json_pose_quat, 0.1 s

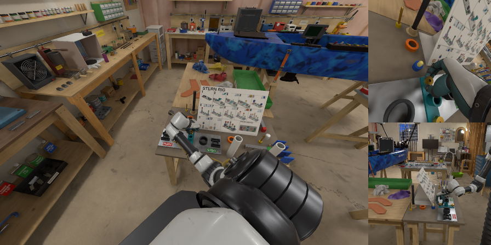R 414 -433 900, 0 0 -100, 4 -100 0, 18, tips 11 31 123, 24 61 124, 6 66 125, -10 43 56, -22 42 51. Base. Head -41 47. Camera 52 -55 1546, 51 -45 -73, -66 -75 0
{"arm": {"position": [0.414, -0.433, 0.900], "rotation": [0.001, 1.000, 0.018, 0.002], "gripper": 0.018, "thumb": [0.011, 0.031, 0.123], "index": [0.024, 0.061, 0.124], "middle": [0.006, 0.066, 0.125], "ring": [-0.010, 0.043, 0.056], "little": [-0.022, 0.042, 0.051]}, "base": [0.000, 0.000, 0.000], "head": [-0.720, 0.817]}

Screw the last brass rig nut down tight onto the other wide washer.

{"arm": {"position": [0.413, -0.435, 0.899], "rotation": [0.000, 1.000, 0.029, 0.001], "gripper": 0.000, "thumb": [0.019, 0.048, 0.118], "index": [0.023, 0.057, 0.122], "middle": [0.006, 0.057, 0.121], "ring": [-0.010, 0.044, 0.055], "little": [-0.021, 0.042, 0.051]}, "head": [-0.717, 0.818]}
